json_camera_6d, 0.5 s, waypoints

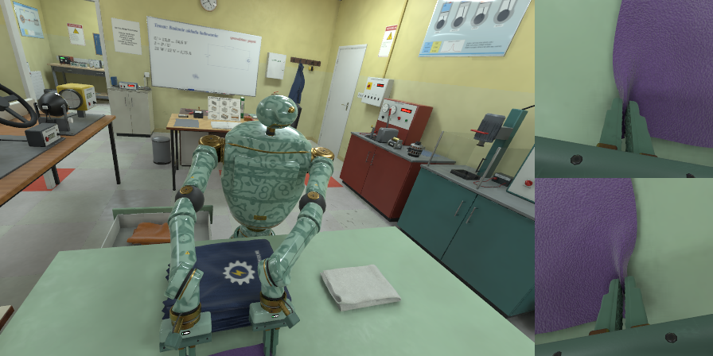R -185 452 558, 3 100 3, -96 4 -26, 5. L 7 450 623, -6 100 6, -95 -3 -31, 6. Base. Camera 1459, 13 -90 -41
{"right": {"position": [-0.185, 0.452, 0.558], "rotation": [0.265, 0.022, -0.964, -0.964, 0.036, -0.264], "gripper": 0.005}, "left": {"position": [0.007, 0.450, 0.623], "rotation": [0.303, 0.075, -0.950, -0.951, -0.034, -0.306], "gripper": 0.006}, "base": [0.000, 0.000, 0.000]}

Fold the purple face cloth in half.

{"right": {"position": [-0.184, 0.445, 0.554], "rotation": [0.266, 0.028, -0.964, -0.964, 0.035, -0.265], "gripper": 0.007}, "left": {"position": [0.007, 0.443, 0.620], "rotation": [0.302, 0.081, -0.950, -0.952, -0.032, -0.305], "gripper": 0.007}, "base": [0.000, 0.000, 0.000]}
